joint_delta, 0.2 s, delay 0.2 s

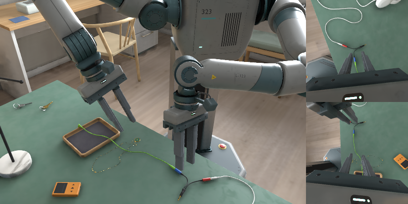R joints -8 121 -15 133 -57 33 -8, 410 -373 130, 16 39 -91, 49 -83 -27, 36. L joints 81 -11 -85 88 65 -97 131, 539 -216 74, 27 -2 -96, 55 -82 17, 36. Torso joints 623. Base. Camera 1064 -380 654, -81 11 -57, 14 99 0

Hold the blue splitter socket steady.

R502499498499500501499500 L500549551535508538478500 B500500500
